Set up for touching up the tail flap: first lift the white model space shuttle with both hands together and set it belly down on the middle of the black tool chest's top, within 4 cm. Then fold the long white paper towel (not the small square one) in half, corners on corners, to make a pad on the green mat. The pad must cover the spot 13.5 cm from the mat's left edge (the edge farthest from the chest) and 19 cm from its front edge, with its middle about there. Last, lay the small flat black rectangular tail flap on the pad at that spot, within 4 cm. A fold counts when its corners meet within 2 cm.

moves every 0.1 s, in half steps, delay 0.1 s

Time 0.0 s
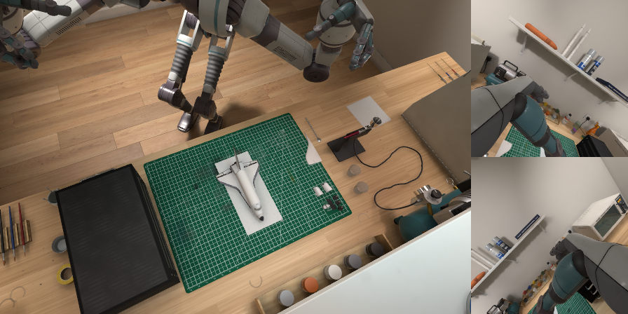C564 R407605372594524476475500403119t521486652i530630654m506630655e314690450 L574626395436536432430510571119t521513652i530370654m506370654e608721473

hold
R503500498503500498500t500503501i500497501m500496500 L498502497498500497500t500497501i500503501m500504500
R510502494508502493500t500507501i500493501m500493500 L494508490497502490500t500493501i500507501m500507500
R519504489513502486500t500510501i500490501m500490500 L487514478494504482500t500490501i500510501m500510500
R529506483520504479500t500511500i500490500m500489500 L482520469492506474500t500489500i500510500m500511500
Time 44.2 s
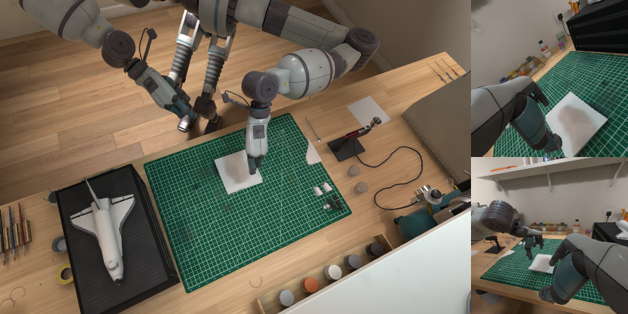C564 R473679384558581512536488408034t521520653i522596655m509554593e344583446 L526705348500600497486503599051t522491653i521394655m508445593e619666438

R437478555487498510500e423518570 L469530486503496501500
R454484540491498508500e445514553 L472526488503496501500
R477492520 L484518493
R492498507499500503500 L495510496
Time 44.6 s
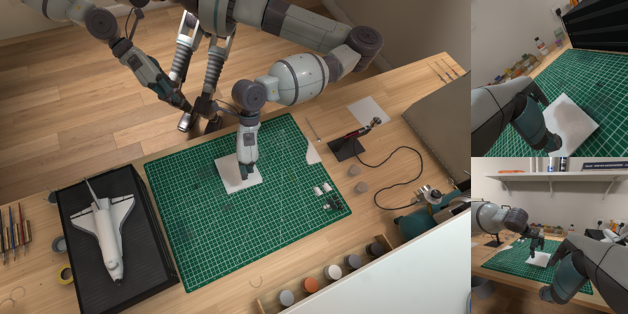C564 R461675394552585504537482409034t521520653i522596655m509554593e328588460 L519710346500600499483501599051t522491653i521394655m508445593e616658430

R500500500
hold
hold
R500500500
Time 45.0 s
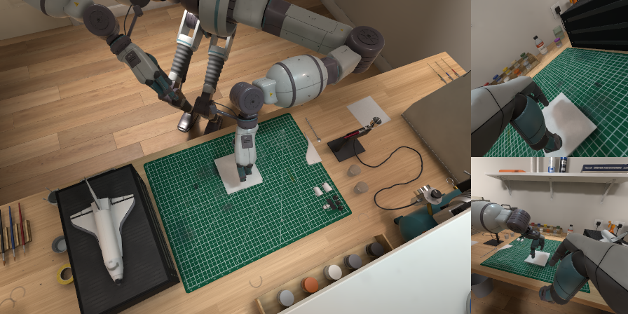C564 R460675395551586504537482409034t521520653i522596655m509554593e327587461 L519712345500600500483500599051t522491653i521394655m508445593e615657428

hold
L500506500
L500510500
L500512500
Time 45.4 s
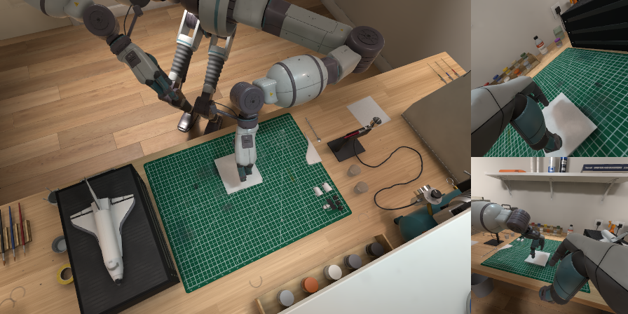C564 R460675395551586504538482409034t521520653i522596655m509554593e327587461 L519712345500600500483500599051t522491653i521394655m508445593e615657428

L500512500
L500514500
L501514502
L501512502
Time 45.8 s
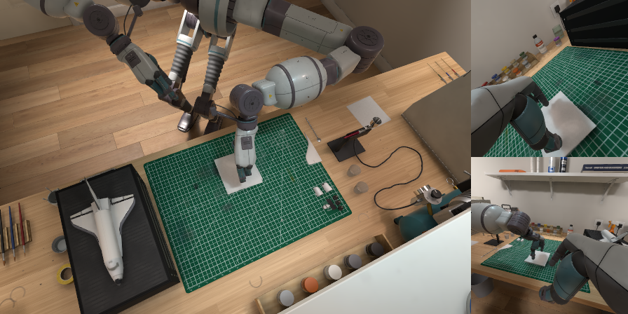C564 R460675395551586504538482409034t521520653i522596655m509554593e327587461 L519714345500600500483500599051t522491653i521394655m508445593e615657428

L500512500
L500512500
L500512500
L500512500
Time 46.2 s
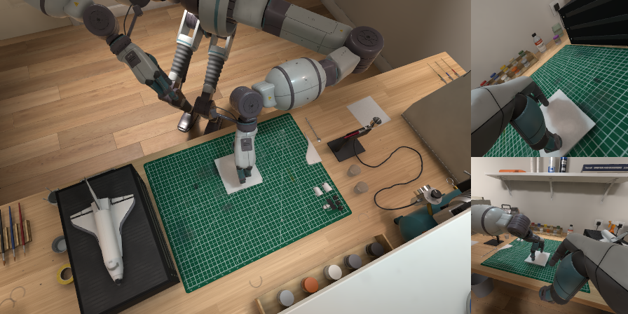C564 R460675395551586504538482409034t521520653i522596655m509554593e327587461 L519717345500600500483500599051t522491653i521394655m508445593e615658428

L500512500
L500512500
L500512500
L500500500
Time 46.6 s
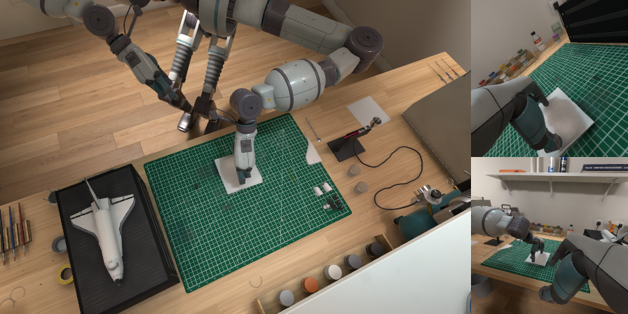C564 R460675395551586504538482409034t521520653i522596655m509554593e327587461 L519719345500600499483500599051t521491653i521394655m508445593e615658428

Lt500499500
hold
hold
hold
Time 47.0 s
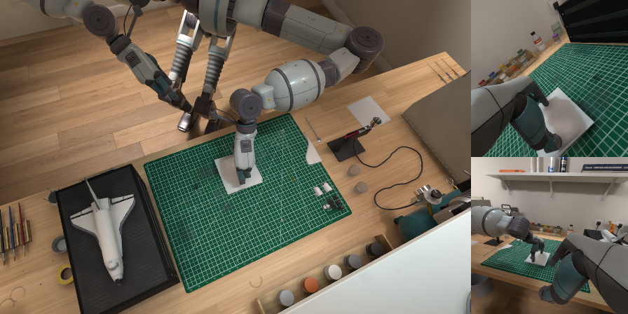C564 R460675395551586504537482409034t521520653i522596655m509554593e327587461 L519719345500600500483500599051t521491653i521394655m508445593e615658428

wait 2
L500502500
L500506500
hold
L502506499
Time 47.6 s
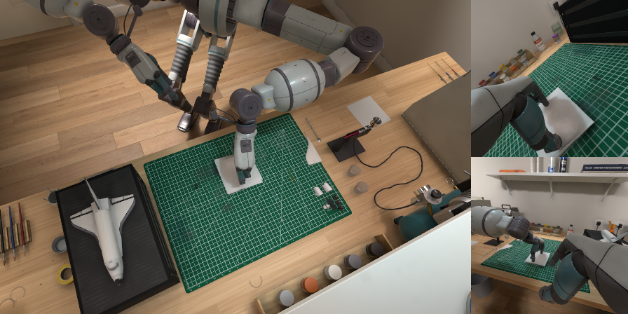C564 R460675395551586504538482409034t521520653i522596655m509554593e327587461 L519719345500600499483501599051t521491653i521394654m508445593e615658428

L513506502
L528506505
L548506511
L564504514500498500500
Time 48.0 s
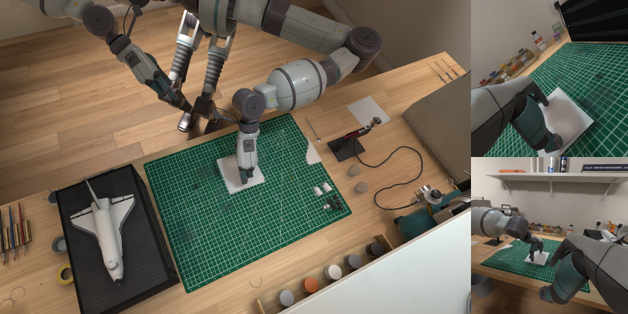C564 R460675395551586504537482409034t521520653i522596655m509554593e327587461 L522719346500600499483501599051t522491653i522394655m508445593e617660431

L572504516
L572506516t498499500
L572506516i500499500
L572506516
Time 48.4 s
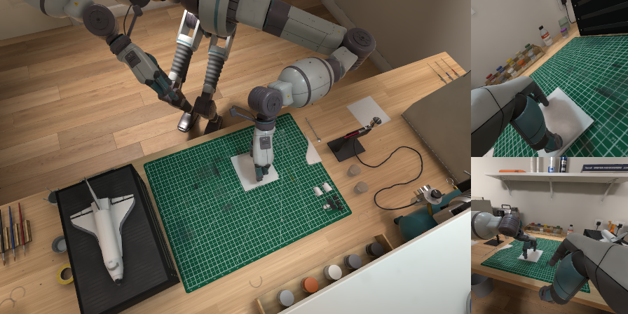C564 R460675395551586504537482409034t521520653i522596655m509554593e327587462 L535719349499600499482501598050t523490653i522394655m508445593e621673446

L574506515i499500500
L574506515501498497500t497499500
L574506515
L571506514500498500500
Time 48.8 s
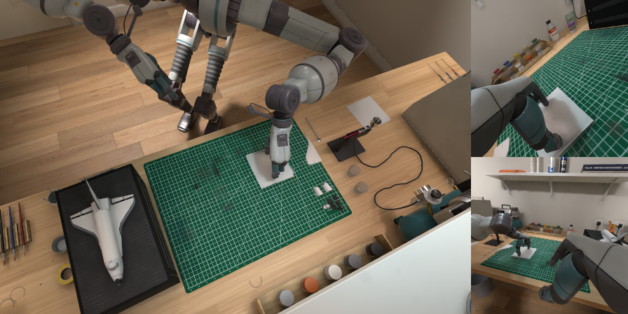C564 R460675395551586504538482409034t521520653i522596655m509554593e327587461 L550719352500600500481500598050t522490653i521393655m508445593e622684461

L559506514
L545506511
L528498505
L513490502
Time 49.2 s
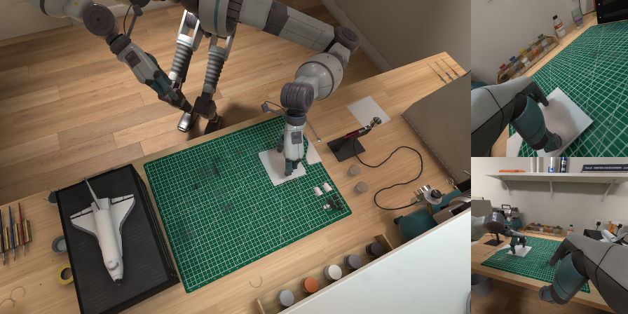C564 R460675395551586504537482409034t521520653i522596655m509554593e327587462 L560719354499600500481500598050t521490653i521393655m508445593e621691471

L503476501
L500464500t501501500
L499460498i501500500
L500466500
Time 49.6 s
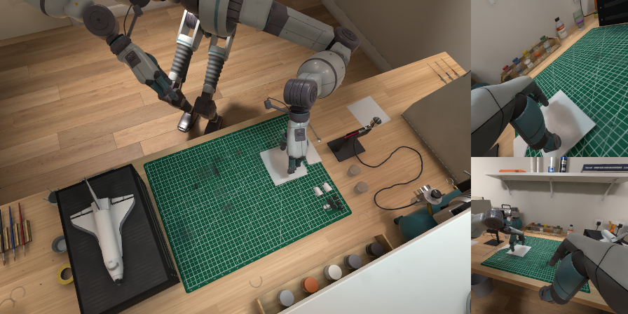C564 R460675395551586504538482409034t521520653i522596655m509554593e327587461 L561714355500600499481500598050t520490653i521394655m508445593e621692471

L500480500
L500492500t501500500
hold
L500500500
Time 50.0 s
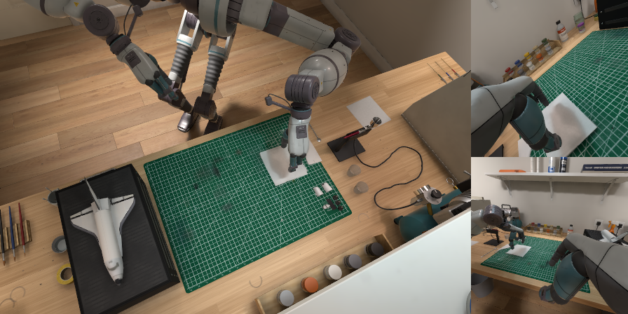C564 R460675395551586504538482409034t521520653i522596655m509554593e327587461 L561710355500600500481500598050t521490653i522394655m508445593e621691470

hold
R500492500e486516496 L500494500e496508498
R501478502e468536489 L500478500e489514493
R500462500e454548485 L500460500e485510490
R498450501e453554483 L500448500499500498500e485500486
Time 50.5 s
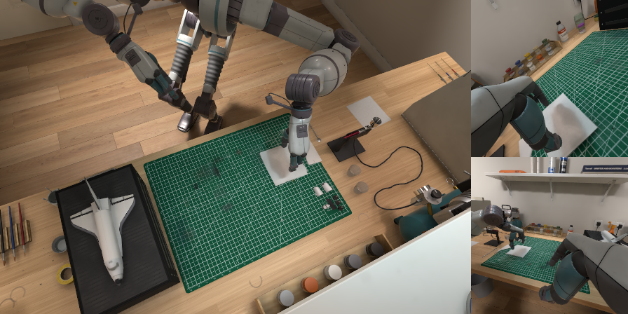C564 R460673395551586504537482409034t521520653i522596655m509554593e324590461 L561709355500600500481500598050t521490653i522394655m508445593e620692469

R498444501500500500500e454562485 L500442500e486492483
R500444500e463560484 L500442500e487486482
R500452500e473550486 L500450500e490482487
R500458500e480544486 L500458500e491480492
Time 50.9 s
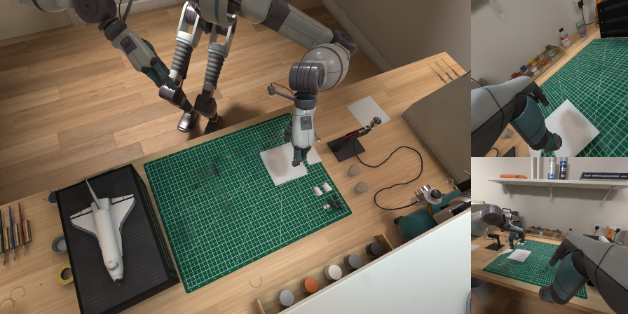C564 R460661396551586504538482409034t521520653i522596655m509554593e316600458 L561697355500600499481501598050t521490653i522394655m508445593e617691466

R500458500e484550484 L500456500e490480490
R502456499e486562480 L500454500e489484488
R499466498e492574479 L500464500e485490490
R499482498e497584479 L499480498e484498496
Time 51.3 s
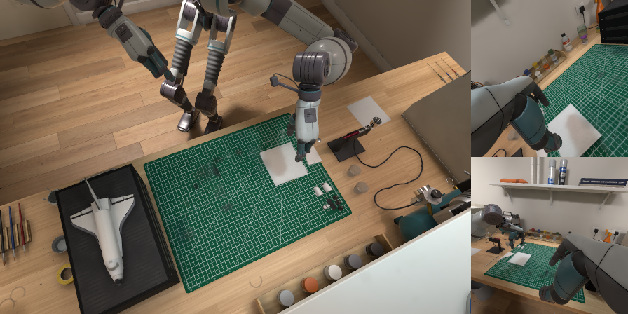C564 R460652396551586504538482409034t521520653i522596655m509554593e312610454 L561688355500600499481501598050t521490653i522394655m508445593e615687464

R499496498502500499500e500576484 Le486506496
Re499548491 L500502500
hold
hold
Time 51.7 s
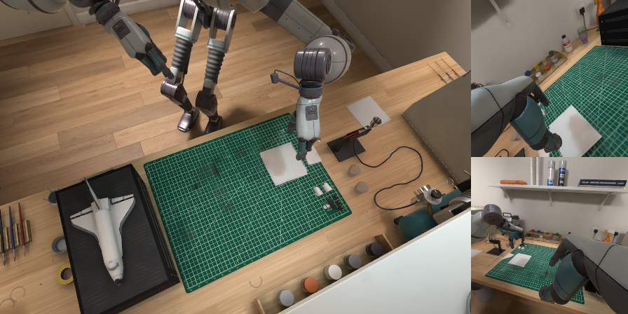C564 R459650395551586505538482409034t521520653i522596655m509554593e312624451 L561686354500600500481500598050t521490653i522394655m508445593e613688463

hold
L512506489500498500500t500498499i500503498
L526516473500494500500t500495495i500507492
L546528455500490500500t501491487i501509487
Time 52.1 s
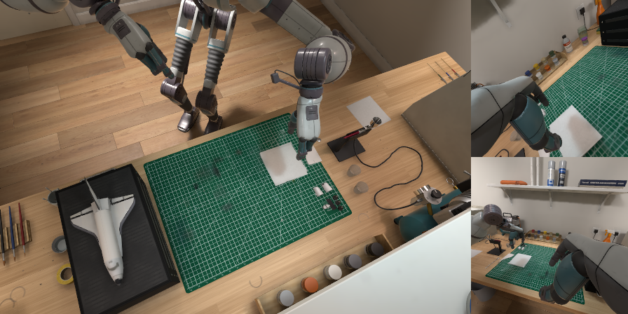C564 R460650395551586504538482409034t521520653i522596655m509554593e312624451 L562686354500600499481501598049t521489653i522395654m508445593e613688463

L559534443500488500500t503489482i503509484
L570538434499488498500t502494488i502503492
L576538428497488499500t501496492i501502496
L577536425497488499500i500501498
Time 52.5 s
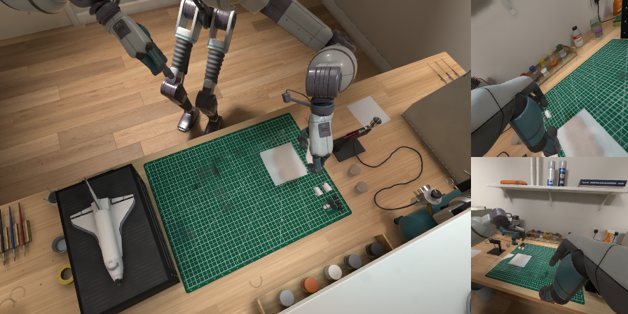C564 R460650395551586504538482409034t521520653i522596655m509554593e312624451 L573692343500600500473500596031t524477636i524407638m508445593e613687461

L579534424497486499500t500499498i500502497e504478475
L577532425496486498500t501500499
L574530429496486498500t500501500
L563532438496490498500
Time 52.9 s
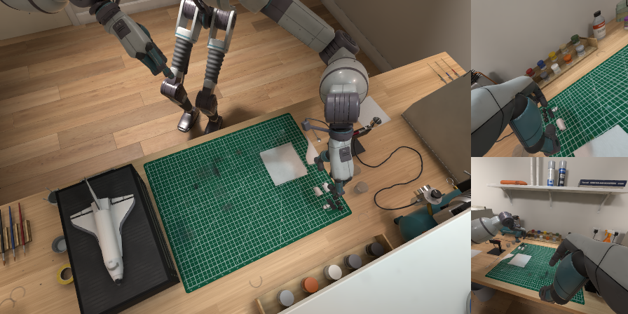C564 R460649395551586504538482409034t521520653i522596655m509554593e312624451 L588700328500600500465500594028t524476633i525408635m508445593e613683456

L550536450497492499500
L534538467
L521534481
L509520492
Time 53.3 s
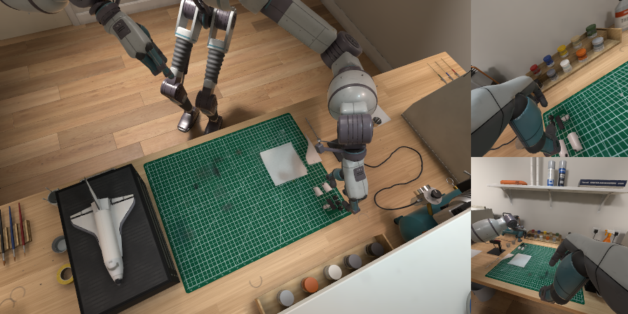C564 R460650395551586504538482409034t521520653i522596655m509554593e312624451 L599707317500600499459501591029t524476633i525408635m508445593e613681451

hold
L500500500499500498500
hold
hold
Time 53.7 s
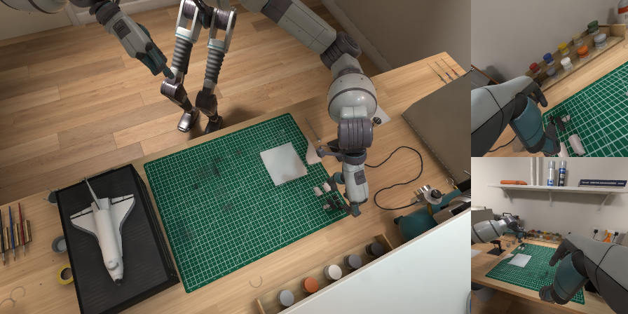C564 R460650395551586504538482409034t521520653i522596655m509554593e312624451 L600709316500600499459501591029t524476633i525408635m508445593e613681451

Le506486503
Le516466504
Le522452506
Le522450506
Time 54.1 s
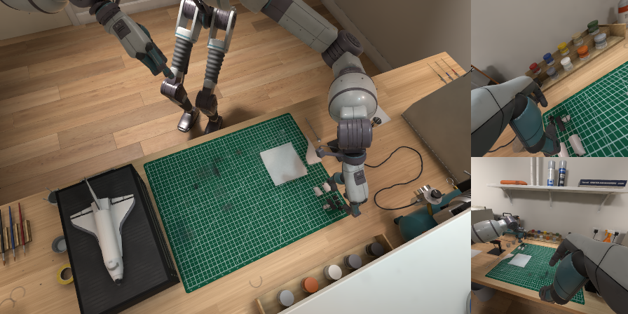C564 R460650395551586504538482409034t521520653i522596655m509554593e312624451 L600710316501600498459502591029t524476633i525408635m508445593e614678451

Le519450505
Le518450503
Le515454503
Le513460502
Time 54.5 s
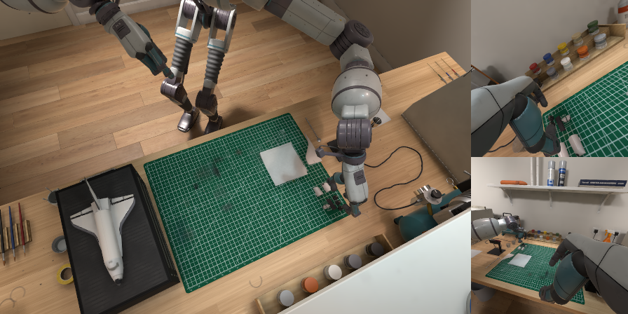C564 R460649395551586504538482409034t521520653i522596655m509554593e312624451 L600709316501600499459502591029t524476633i525408635m508445593e618668452

Le511460498
Le511458498
Le509462499
L497500499e507462496
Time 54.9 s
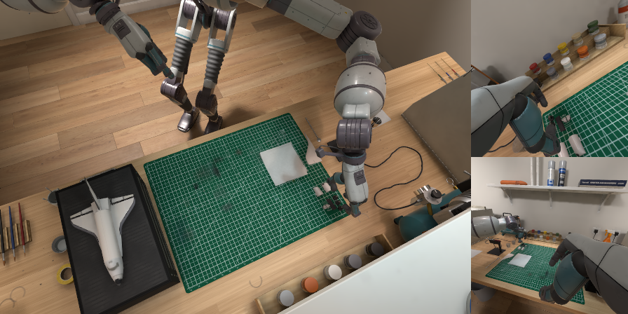C564 R460650395551586504538482409034t521520653i522596655m509554593e312624451 L600709316501600499459502591029t524476633i525408635m508445593e621660452

Le506466499
Le505468497
Le505472501
Le503476498
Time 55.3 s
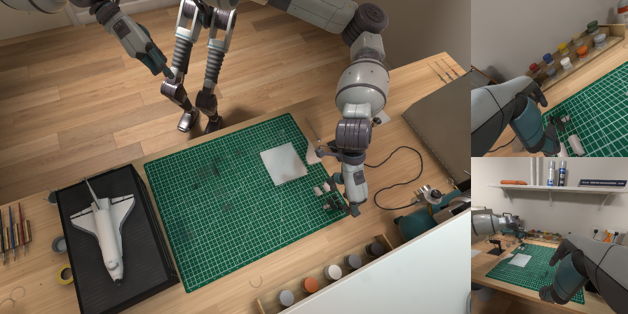C564 R460650395551586504538482409034t521520653i522596655m509554593e312624451 L600709316501600498459502591029t524476633i525408635m508445593e622653452

hold
hold
hold
L500502500
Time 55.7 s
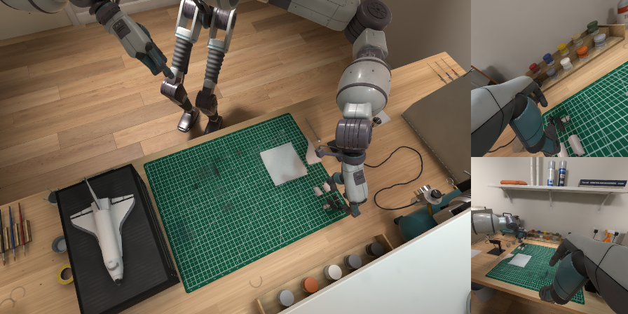C564 R460650395551586504538482409034t521520653i522596655m509554593e312624451 L600709316501600498459502591029t524476633i525408635m508445593e623649451

hold
hold
L497514499500502500500
L495528499500506500500
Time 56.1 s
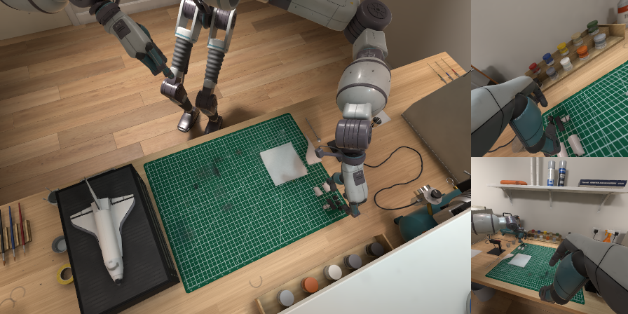C564 R460650395551586504538482409034t521520653i522596655m509554593e312624451 L600710316501600498459502591029t524476633i525408635m508445593e623649451

L494538497500506500500
L495538499499504503500
L496534500
L498532501500502500500
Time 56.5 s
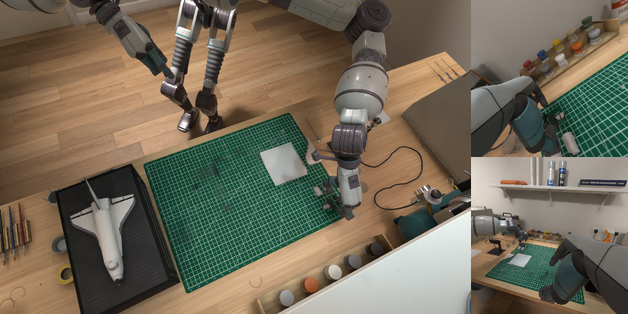C564 R460650395551586504538482409034t521520653i522596655m509554593e312624451 L599717316500600499462501593029t524476633i525408635m508445593e622649451

L500526500
L500524500
L500514500
L500506500
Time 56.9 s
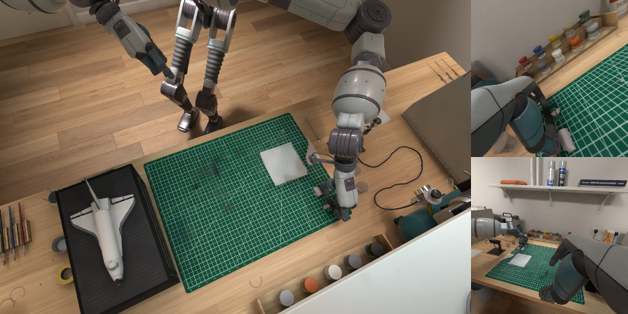C564 R460650395551586504538482409034t521520653i522596655m509554593e312624451 L599722316501600499463501593029t524476633i525408635m508445593e622649450

hold
hold
hold
L499504498
L499508498
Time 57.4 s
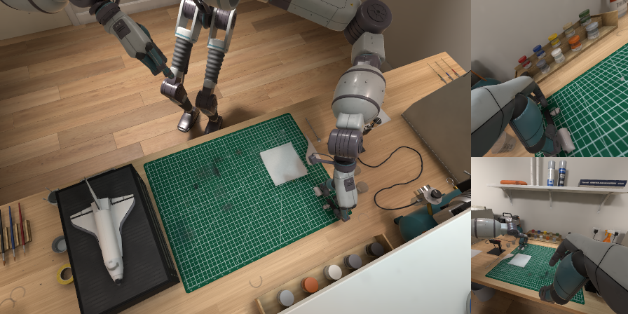C564 R460650395551586504538482409034t521520653i522596655m509554593e312624451 L599723316501600498463502593029t524476633i525408635m508445593e622649450

L500510500
L500510500
L500508500
L500508500
